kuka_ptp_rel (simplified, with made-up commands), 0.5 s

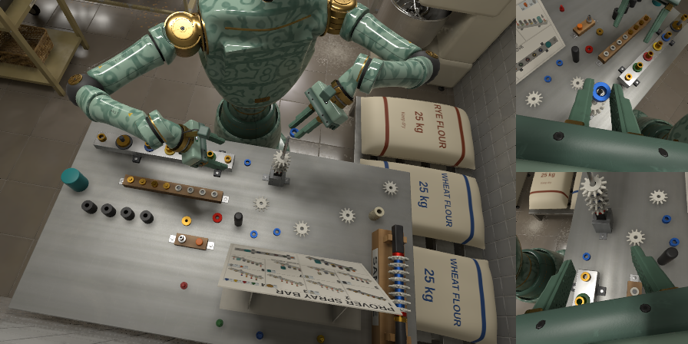R joints 73 72 -48 120 -87 84 -63, 436 -214 229, 9 70 -71, 99 -13 0, 70. L joints 103 32 -66 111 -102 80 -23, 463 -16 324, 12 -70 -70, -99 -16 -1, 21. Torso joints 256. Base. Camera 850 -275 1029, -38 17 -91, 27 96 6

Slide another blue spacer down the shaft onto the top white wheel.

R: PTP_REL {A1 -0.03, A2 0.04, A3 0.01, A4 -0.01, A5 0.04, A6 -0.02, A7 -0.05}
L: PTP_REL {A1 0.15, A2 -1.51, A3 -0.54, A4 -0.79, A5 -0.30, A6 -0.14, A7 0.06}
L: GRIP(0.3)
